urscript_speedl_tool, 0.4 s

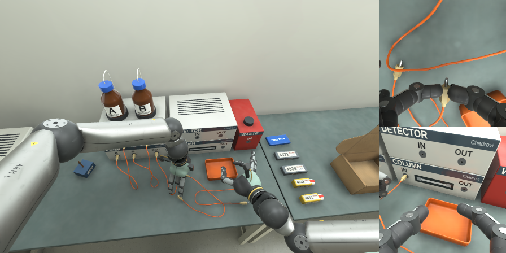R 158 633 349, -32 41 85, 91 -12 40, 36, tips 0 -28 145, 23 102 129, 0 26 146, -23 103 129. L -28 730 361, 7 100 6, 39 -8 92, 5, tips 0 15 129, 23 -83 143, 0 -8 131, -23 -78 145. Base. Camera 799, 0 75 66, 100 0 0

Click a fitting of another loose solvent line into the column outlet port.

speedl(in_tool([0.070, -0.202, -0.019, 0.46, -0.03, 0.33]), a=5) # right
rq_move(182) # right
set_thumb([0.000, 0.000, 0.000]) # right
set_index([0.000, 0.000, 0.000]) # right
set_middle([0.000, 0.000, 0.000]) # right
set_ring([0.000, 0.000, 0.000]) # right
speedl(in_tool([-0.007, 0.003, -0.114, -1.08, -0.51, 0.54]), a=5) # left
rq_move(255) # left
set_thumb([0.000, 0.000, 0.000]) # left
set_index([0.000, 0.004, 0.002]) # left
set_middle([0.000, 0.000, 0.000]) # left
set_ring([0.000, 0.000, 0.000]) # left
set_base([0.000, 0.000, 0.000])
